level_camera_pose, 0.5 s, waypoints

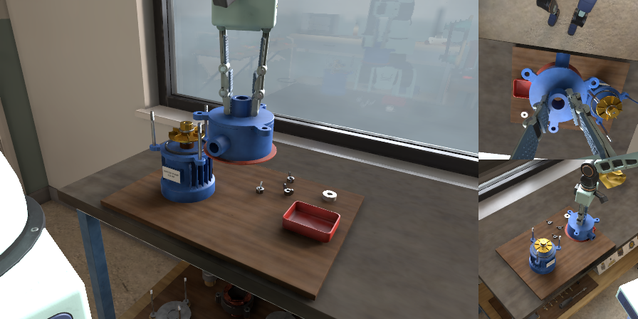R 10 156 567, 0 100 1, -99 0 13, 33. Base. Camera 423, 2 42 91, 100 -4 0
R503539392500600501401500513033 B500500500

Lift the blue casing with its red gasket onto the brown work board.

R503571391500600501401500514022
